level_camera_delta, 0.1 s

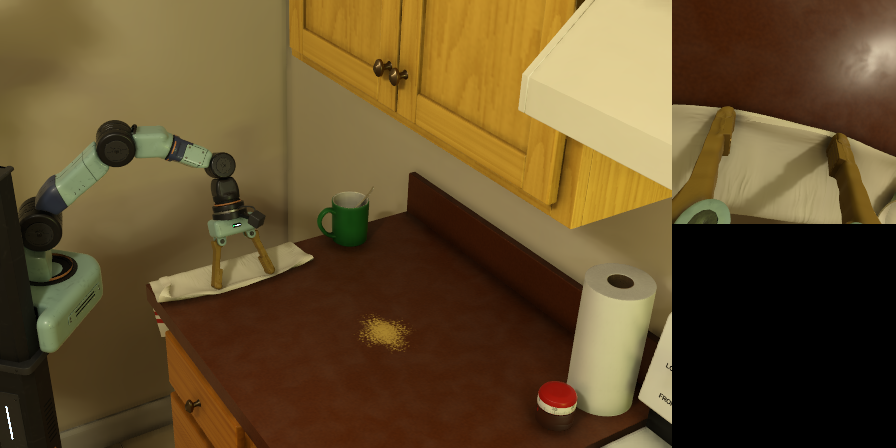R -169 1032 1616, 21 92 -35, -86 0 -51, 100. Camera 1962, 1 49 87, 100 -2 0

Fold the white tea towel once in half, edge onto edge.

R516502475499500500500
